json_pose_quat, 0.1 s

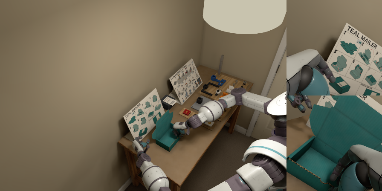R 683 78 64, 1 0 -100, 99 11 1, 15, tips 21 40 153, 29 76 155, 6 75 154. L 831 323 120, 25 -86 -44, -96 -28 0, 25, tips 21 -27 153, 22 -89 155, 8 -54 93. Base. Camera 35 973 1493, 56 -49 -66, -71 -70 -8
{"right": {"position": [0.683, 0.078, 0.064], "rotation": [0.003, 0.667, 0.745, 0.002], "gripper": 0.015, "thumb": [0.021, 0.040, 0.153], "index": [0.029, 0.076, 0.155], "middle": [0.006, 0.075, 0.154]}, "left": {"position": [0.831, 0.323, 0.120], "rotation": [0.318, 0.677, -0.510, 0.424], "gripper": 0.025, "thumb": [0.021, -0.027, 0.153], "index": [0.022, -0.089, 0.155], "middle": [0.008, -0.054, 0.093]}, "base": [0.000, 0.000, 0.000]}

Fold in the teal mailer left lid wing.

{"right": {"position": [0.686, 0.076, 0.075], "rotation": [-0.001, 0.667, 0.745, -0.001]}, "left": {"position": [0.834, 0.321, 0.118], "rotation": [0.307, 0.690, -0.492, 0.432], "thumb": [0.022, -0.026, 0.153], "index": [0.022, -0.090, 0.155]}}
